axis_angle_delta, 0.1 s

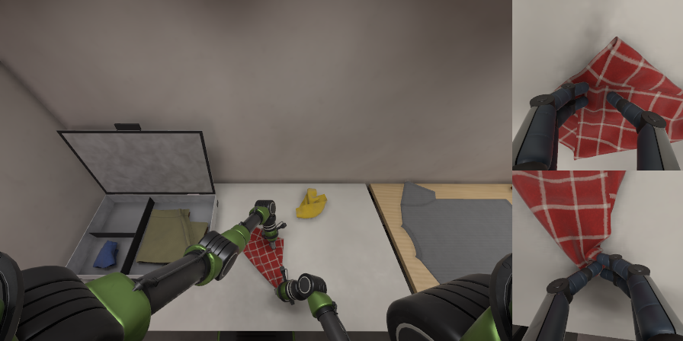R 225 -122 27, 21 1 -98, 31 -95 6, 0, tips 0 -2 145, 12 7 147, -12 9 144. L 430 -65 22, 0 0 -100, -94 -35 0, 25, tips 0 22 145, 12 -21 146, -12 -20 146. Base. Head 0 52. Camera 107 -1 1012, 62 0 -79, 0 -100 0

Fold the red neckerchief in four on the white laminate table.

right position: 0.0 0.0 0.0; gripper: 0.0; thumb: 0.0 1.4 -0.7; index: 0.0 -1.4 -0.6; middle: 0.0 -0.5 -0.2
left position: 0.0 0.0 -0.1; gripper: 2.5; thumb: 0.0 0.0 0.0; index: 0.0 0.0 0.0; middle: 0.0 0.0 0.0
base: 0.0 0.0 0.0
